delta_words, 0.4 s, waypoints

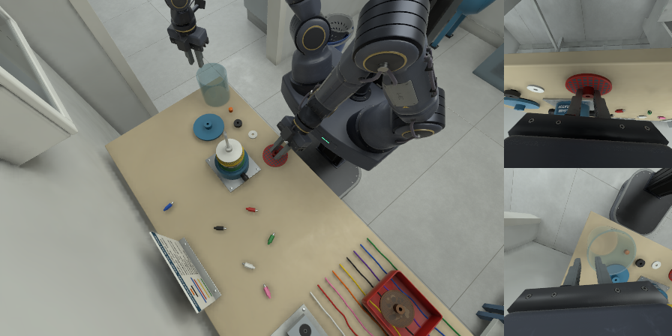R -208 594 652, 0 100 0, 92 0 -39, 26. L 61 725 367, -56 77 -31, 49 0 -87, 21. Base. Camera 746, -3 92 39, 100 3 0

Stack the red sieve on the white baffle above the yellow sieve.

L left 20 up 137 near 5 ccw 1 close 21
